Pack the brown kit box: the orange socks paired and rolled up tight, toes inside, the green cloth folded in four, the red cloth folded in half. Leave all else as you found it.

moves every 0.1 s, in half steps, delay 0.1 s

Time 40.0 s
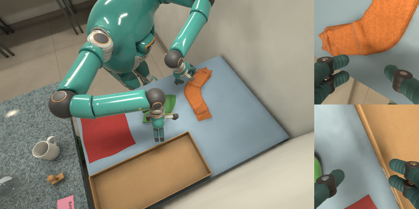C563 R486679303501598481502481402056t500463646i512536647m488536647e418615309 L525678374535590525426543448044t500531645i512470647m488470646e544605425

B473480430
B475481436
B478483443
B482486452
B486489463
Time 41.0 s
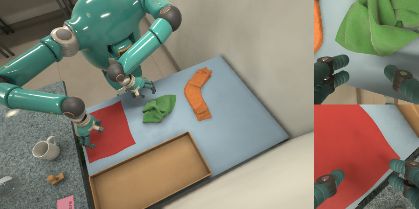C563 R419679298495598482472481406056t500463646i512536647m488536647e349615327 L477678354541591513414543472044t500531645i512470647m488470646e507605395

hold
L514502508499496502500
L535504520497492505500
L560508533494488508500
L578510543493484510500
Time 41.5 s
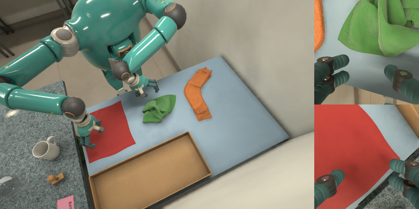C563 R419679298495598482472481406056t500463646i512536647m488536647e350615327 L482678357538592513414540468044t500531645i512470647m488470646e512604397

L587510547493480510500
L588510548492480511500
L587512550494480513500
L587510550494480513500e575500580
L588510548493480510500e568498587
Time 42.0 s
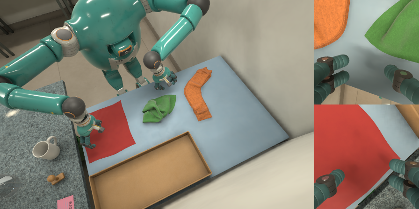C563 R419679298495598482472481406056t500463646i512536647m488536647e350615327 L506682370525596512418528450044t500531645i512470647m488470646e537604415

L588510548493482510500e563504591
L587512550492482511500e555508595
L587512550492480511500
L587510550493480510500
L587510550493482510500
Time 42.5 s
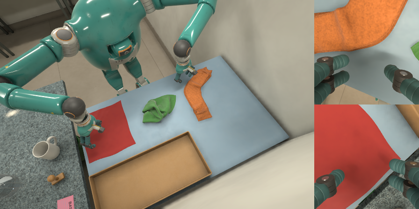C563 R419679298495598482472481406056t500463646i512536647m488536647e350615327 L530684383513599508426515434044t500531645i512470647m488470646e553606441

L587512550494482513500
L587512547494480513500
L578516543494484508500
L568522539497488505500e503502554
L557530531498494503500
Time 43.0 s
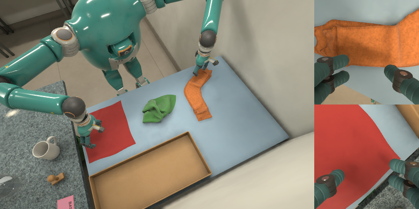C563 R419679298495598482472481406056t500463646i512536647m488536647e350615327 L552688396502600503437504422044t500531645i512470647m488470646e559609464

L547534526
L543538526
L541536522
L530528516
L519518511
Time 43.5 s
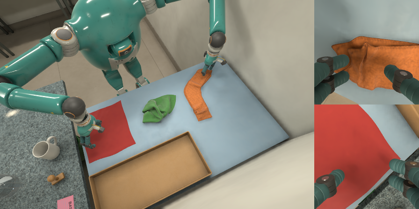C563 R419679298495598482472481406056t500463646i512536647m488536647e350615327 L565698403501600502439503421044t500531645i512470647m488470646e560612471

L510508507
hold
hold
hold
L493504493
L486510485
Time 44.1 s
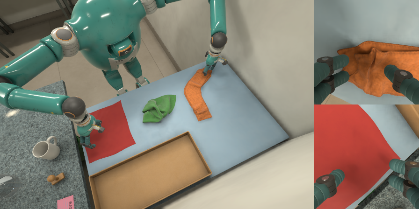C563 R419679298495598482472481406056t500463646i512536647m488536647e350615327 L567699404502600502439503421044t500531645i512470647m488470646e560613472

L481516479
L479520478
L486518485
L493516493
L497512498
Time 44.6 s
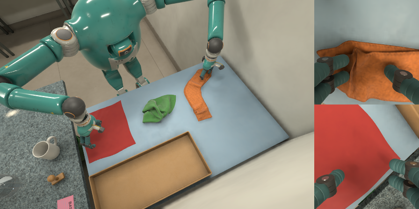C563 R419679298495598482472481406056t500463646i512536647m488536647e350615327 L563703399502600502438503421044t500531645i512470647m488470646e560615467

L498508499
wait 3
L499506502t500502500
hold
Lt500502501
L502506501t500502501
Li500501499
Lm500500501
Lt500503501
hold
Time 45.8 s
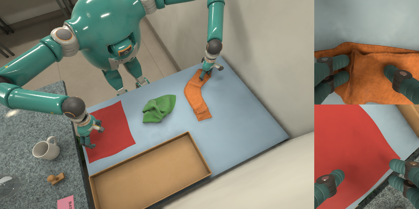C563 R419679298495598482472481406056t500463646i512536647m488536647e350615327 L562705399501600502439502421043t500531645i512470646m488470647e560616466

Lt500497500i500503500m500504500
Lt500496501i500504501m500506500
Lt500495500
Lt500495500i500504501m500506500
L500508503t500495500i500505500m500506500
Lt500495500i500506500m500506500
Lt500495500i500506500m500506500
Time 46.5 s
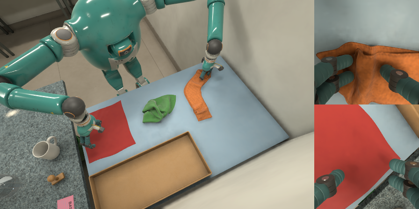C563 R419679298495598482472481406056t500463646i512536647m488536647e350615327 L562705399501600502439502421032t500525645i512475647m488477647e560616466

Lt500495500i500505500m500505500
Lt500495500i500505500m500505500
Lt500496500i500505500m500505500
L499506502t500496500i500505500m500505500
Lt500496500i500505500m500505500
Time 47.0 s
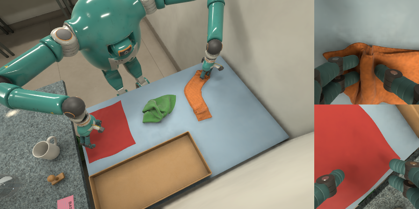C563 R419679298495598481472481406056t500463646i512536647m488536647e350615327 L562705399502600502439502421017t500518645i512483647m488484647e560616466

Lt500496500i500505500m500505500
Lt500496500i500505500m500505500
L502508501t500496500i500505500m500505500
Lt500495500i500505500m500505500
Lt500495500i500506500m500505500
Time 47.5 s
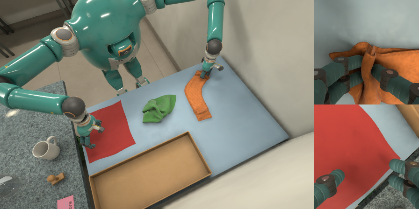C563 R419679298495598481472481406056t500463646i512536647m488536647e350615327 L562705399502600502439503421006t500513645i512489647m488491647e560616466

L499508502t500499500i500506500m500505500
Lt500500499i500507499m500506499
L500508503t500500499i500502499m500507499
L499506502500500500500t500496498i500504498m500503498
Lt500489497i500508497m500506497
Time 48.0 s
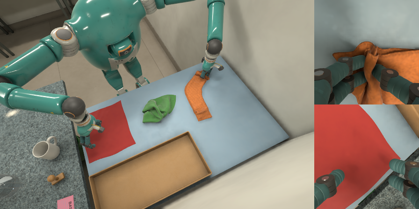C563 R419679298495598481472481406056t500463646i512536647m488536647e350615327 L562705399502600502439503421004t500515646i512492647m488495647e560616466

Lt500484494i500512495m500510495
Lt500482492i500514494m500512494
L500508503t500483492
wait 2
L501492498500496500500
L501482496502492501500
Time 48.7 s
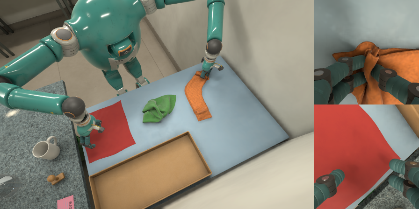C563 R419679298495598481472481406056t500463646i512536647m488536647e350615327 L562704399502600502439502421002t500513646i512493647m488494647e560616466

L498464489500488500500i500513494
L496448485500482500500
L498438482500478500500
L499440480500476500500
L497442473500470500500
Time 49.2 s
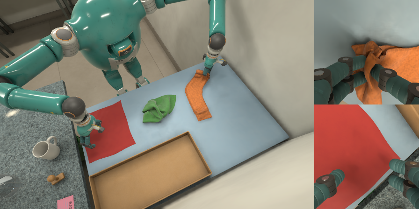C563 R419679298495598481472481406056t500463646i512536647m488536647e350615327 L562692395501600502452502412002t500513646i512493647m488494647e560612466

L494446467500462500500
L495448462500454500500
L495450459498450499500e492478467
L494452457498450499500e489476463
L496452458498452499500
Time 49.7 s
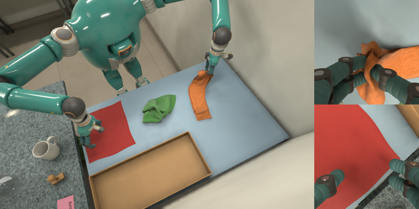C563 R419679298495598481472481406056t500463646i512536647m488536647e350615327 L560677385501600502491502400001t500512646i512493647m488495646e558607459

L496454460500452500500
L495454462497454500500
L495464469497464500500
L497476480498474499500
L498488489
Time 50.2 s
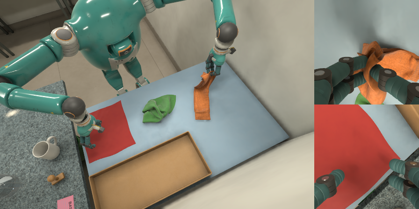C563 R419679298495598481472481406056t500463646i512536647m488536647e350615327 L559666375500600500530501405000t500512645i512494647m488495646e556603451

L501496496500496500500
hold
hold
L499502502
hold
R509504504502500497500
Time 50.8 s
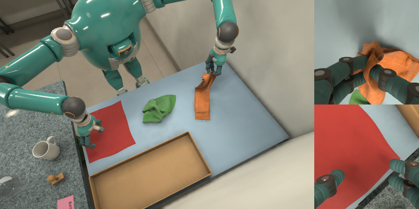C563 R419679298495598482472481406056t500463646i512536647m488536647e350615327 L559665374500600500534500406000t500512645i512494647m488495646e555602449

R530512516507502490500
R557522533516506482500
R586528551527510472500
R609532570536516467500e539526479
R630528590545522461500e548530478
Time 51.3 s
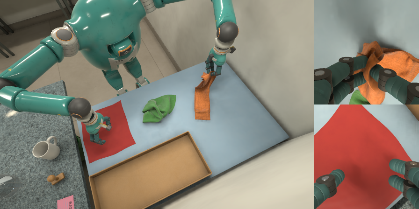C563 R431683306507600493467496406056t500463646i512536647m488536647e354618324 L559665375500600500534500406000t500512645i512494647m488495646e555602449

R644518608556528459500e556542476
R654506622568534460500e562554478
R659484625577542461500e566556483
R658468622586548468500e570560488
R654458614596552475500e575570494
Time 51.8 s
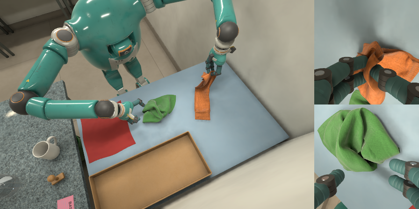C563 R472685337546581537451558435056t500463646i512536647m488536647e371630318 L559664374500600500534500406000t500512645i512494647m488495646e555602449

R646446599600552483500e575572502
R632444579603552493500e572572509
R620448559603550500500e568570514
R607460539599546506500
R593476524592542512500
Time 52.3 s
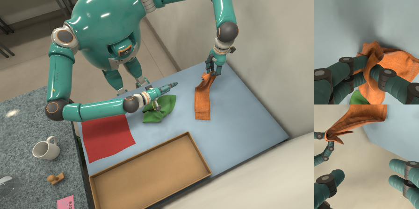C563 R511670362578526557450580532056t500463646i512536647m488536647e391648319 L559665375500600500534500406000t500512645i512494647m488495646e555602449

R578486514584538516500
R563498508573532515500
R548506505558524515500
R534508504544518511500
R522508503529512508500
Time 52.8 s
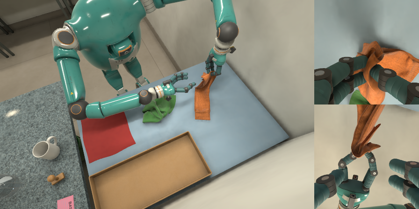C563 R531667365592501539462526589056t500463646i512536647m488536647e404662325 L559665375500600500534500406000t500512645i512494647m488495646e555603449

R509504501514506505500
R503500500
R500500500500500500500
hold
hold
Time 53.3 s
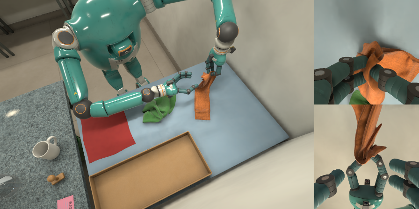C563 R534668366594500534467512594056t500463646i512536647m488536647e407664327 L559665375500600500534500406000t500512645i512494647m488495646e555603449

hold
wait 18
R509500501
R519500501
R529502504503502500500
R537504504
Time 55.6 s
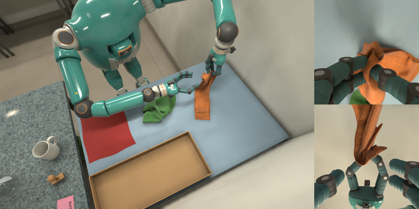C563 R536668366594500534466512593056t500463646i512536647m488536647e409664327 L559665375500600500534500406000t500512645i512494647m488495646e555603449

R540504506502502501500
R539504511502502501500
R538508512504504501500
R535510513504504501500
R527512510503502502500
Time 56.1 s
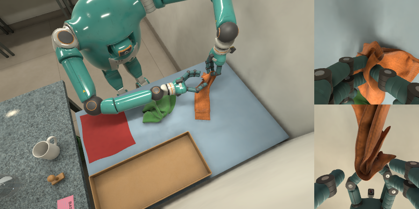C563 R546669368595499532469509594056t500463646i512536647m488536647e418666332 L559665375500600500534500406000t500512645i512494647m488495646e555603449

R517510507503502502500
R508508503
hold
R500500500
hold
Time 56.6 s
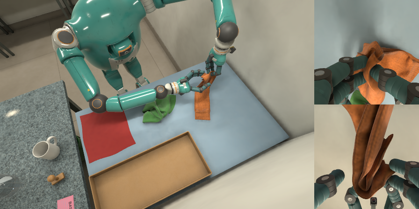C563 R551671370595500530470507595056t500463646i512536647m488536647e422667335 L559665375500600500534500406000t500512645i512494647m488495646e555603449

Rt500501500i500499500m500499500
Rt500505500i500495500m500495500
hold
Rt500505500i500495500m500495500
Rt500505500i500494500m500495500
Rt500505500i500494500m500495500
Rt500506500i500494500m500495500
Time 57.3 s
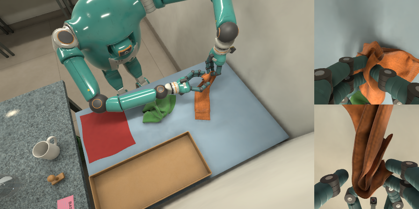C563 R551671370595500530470507595045t500469646i512531647m488530647e422667335 L559665375500600500534500406000t500512645i512494647m488495646e555603449

Rt500506500i500494500m500495500
Rt500506500i500494500m500495500
Rt500506500i500494500m500495500
Rt500506500i500494500m500495500
Rt500506500i500494500m500495500
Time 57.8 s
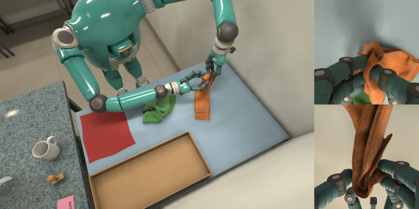C563 R551671370595500530470507595028t500478646i512522647m488523647e422667335 L559665375500600500534500406000t500512645i512494647m488495646e555603449

Rt500506500i500494500m500495500
Rt500506500i500494500m500495500
Rt500506500i500494500m500495500
Rt500506500i500494500m500495500
Rt500506500i500494500m500494500
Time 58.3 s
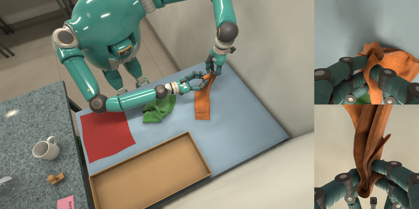C563 R551671370595500530470507595011t500487646i512513647m488516647e422667335 L559665375500600500534500406000t500512645i512494647m488495646e555603449

Rt500506500i500494500m500494500
Rt500506499i500493499m500494499
Rt500505499i500492499m500493499
Rt500502499i500491499m500492499
Ri500491498m500492499
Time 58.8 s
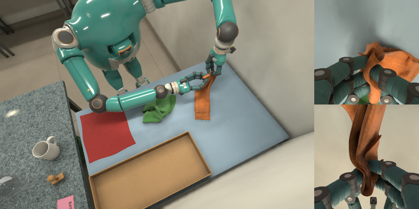C563 R551671370595500530470507595004t500490647i512509649m488513648e422667335 L559665375500600500534500406000t500512645i512494647m488495646e555603449

Rt500510496i500492496m500493497
Rt500518492i500488493m500489494
Rt500524489i500483491m500484492
hold
hold
Rt500521489
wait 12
Lt500485493i500511495m500511495
Lt500492496i500504497m500503497
Lt500504499i500491500m500491500
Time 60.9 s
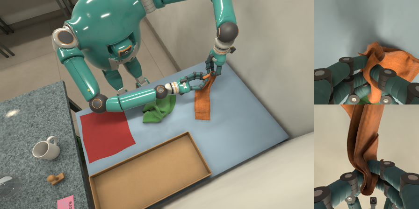C563 R551671370595500530470507595001t500491647i512507648m488512648e422667335 L559665375500600500534500406000t500512645i512494647m488495646e555603449

Lt500512500i500484500m500483500
Lt500513501i500483501m500482501
Lt500511500i500488500m500488500
Lt500504500i500495500m500495500
Lm500499500
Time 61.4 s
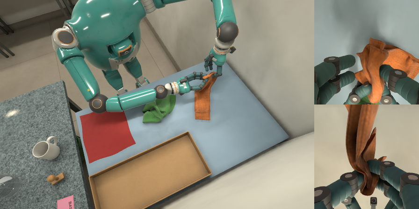C563 R551671370595500530470507595001t500491647i512507648m488512648e422667335 L559665375500600500534500406031t500525645i512477647m488477646e555603449

Lt500499500
hold
Lt500499500
L503500500
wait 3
L503498502
L508494503
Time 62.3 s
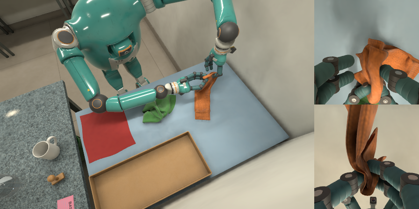C563 R551671370595500530470507595001t500491647i512507648m488512648e422667335 L559665375500600500534500406031t500524645i512477647m488477646e555603449

L517484507
R500496500497498500500 L526476511
R501482498481496499500 L538476519502500497500
R501464498462492498500 L546480528505500493500
R501442498443488497500 L557490541508500489500e501490520
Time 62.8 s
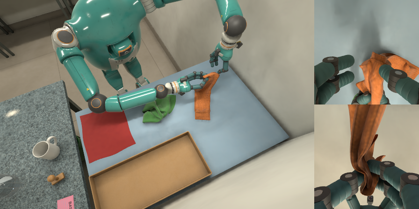C563 R551668370595502532468516593001t500491647i512507648m488512648e423664334 L567660378502600502534501406031t500524645i512477647m488477646e555602451

R501426498430484495500 L563498552512500484500e500488527
R501420498425484496500 L567502557512500479500
R501422498426486497500 L562504554514500480500
R500422500427488495500 L548504544510500485500
R500424500427488495500 L531502529507500490500
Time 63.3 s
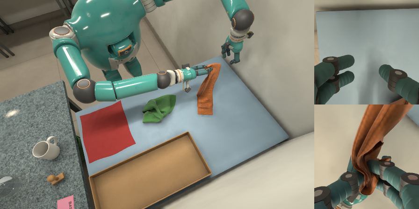C563 R551652370591520537460566564000t500492646i512507648m488511648e427626327 L583660391516598511534505406031t500524645i512477647m488477646e556600458

R500432500424486493500 L515502513
R502446501423484487500
R502466501422478482500
R499480502420472478500 L498500499
R500486500419468476500
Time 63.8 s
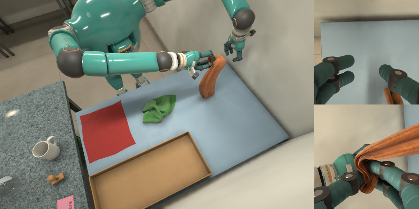C563 R551636369589535531467594489000t500492646i512507648m488510648e429596335 L587660395520597514534506406031t500524645i512477647m488477646e556601459

R500488500417468475500
R500490500418470474500
R500490503420470475500
R499490502419468476500
R500492500417468475500
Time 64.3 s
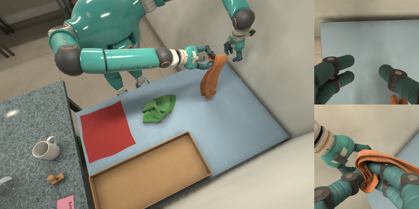C563 R551633369588537529501560420000t500492646i512507648m488510647e428594336 L587660395520597514534506406031t500524645i512477647m488477646e556600459

R501496498418468474500
R499498502416466473500e498506496
R500500500415468474500
R500498500415468474500
R499500502415468474500
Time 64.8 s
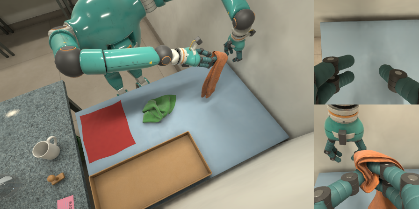C563 R551632369589537527536482408000t500493646i512507648m488509647e428595335 L587660395520597514534506406031t500524645i512477647m488477646e556601459

R500502500414468476500
R500500503414468476500e501510496
R500502500414468476500
R498500499414468476500
R500496500411468476500
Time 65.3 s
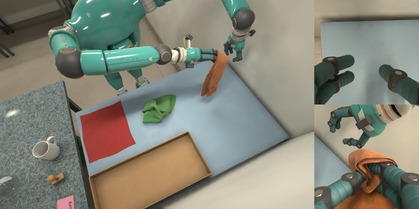C563 R551633369590537525544417466000t500493646i512507648m488509647e428596335 L587660395520597514534506406031t500524645i512477647m488477646e556601459

R500500500413470477500
R499500502413470477500
R500502500416468477500
R500500500417466478500
R500500500419466479500
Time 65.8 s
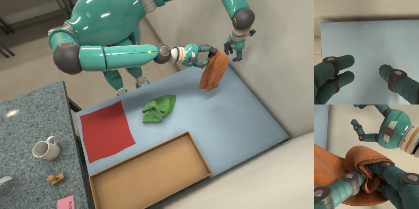C563 R551632369591536522520416550000t500493646i512507648m488509647e428592337 L587660395520597514534506406031t500524645i512477647m488477646e556601459

R500498500425468478500
R500502500440474482500
R500500500458482487500
R500500500477492494500
hold
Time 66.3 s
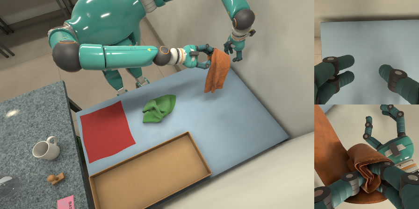C563 R551632369591534525492456589000t500493646i512507648m488508647e428591338 L587660395520597514534506406031t500524645i512477647m488477646e556601459

hold
hold
hold
R502508501493488483500
R501514498485476462500
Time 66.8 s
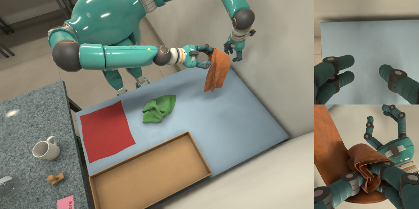C563 R551632370591533525490458590000t500493646i512507648m488508647e428591338 L587660395520597514534506406031t500524645i512477647m488477646e556601459

R500518486472476453500
R503518482449482447500
R504520488431486446500
R505520489420490453500
R505518489417494461500
